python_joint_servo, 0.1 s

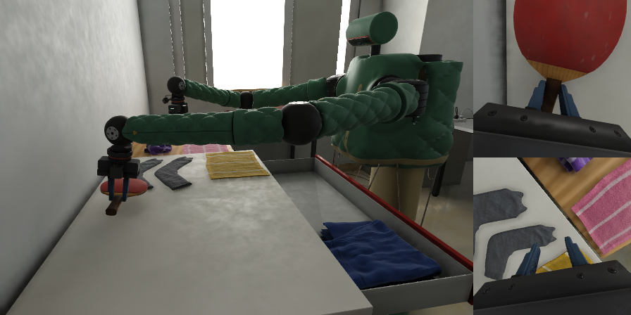R joints 77 37 -64 82 76 -105 68, 919 -253 978, 0 0 -100, -46 -89 0, 49. L joints 88 30 -91 49 86 -78 -69, 1090 345 899, 18 1 -98, -98 0 -18, 27. Torso joints 604. Base. Camera 841 1187 1285, -14 -94 -32, -99 15 -2
right.servo_j([1.346, 0.643, -1.120, 1.426, 1.334, -1.841, 1.192])
right.gripper.move(0.049)
left.servo_j([1.539, 0.518, -1.584, 0.863, 1.497, -1.355, -1.212])
left.gripper.move(0.027)
torso.move(0.604)
base.move(0.000, 0.000, 0.000)

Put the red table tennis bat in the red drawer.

left.servo_j([1.549, 0.576, -1.576, 0.984, 1.489, -1.376, -1.151])
left.gripper.move(0.000)
